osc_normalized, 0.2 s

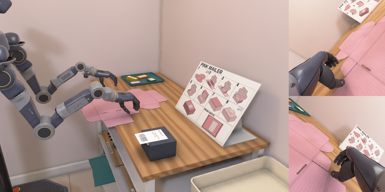R 638 -171 887, 39 3 -92, 91 11 39, 25, tips 14 24 125, 21 64 125, 4 64 126, -12 65 122, -28 67 109. L 615 207 896, 40 1 -91, -89 26 -39, 53, tips 16 -10 125, 21 -79 126, 4 -77 126, -13 -79 122, -28 -82 111. Base. Camera 300 -1234 1419, 33 86 -38, 93 -36 0

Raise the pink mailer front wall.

[-0.026, 0.055, 0.055, -0.050, 0.049, 0.214, 0.55, 0.003, 0.015, -0.002, 0.000, 0.000, 0.000, 0.000, 0.000, 0.000, 0.000, 0.000, 0.000, 0.000, 0.000, 0.000, -0.188, -0.113, 0.109, -0.031, -0.045, 0.035, -0.52, -0.004, -0.002, 0.006, 0.000, -0.016, 0.000, 0.000, -0.029, 0.000, 0.000, -0.035, -0.005, 0.002, -0.018, -0.005, 0.000, 0.000, 0.000]
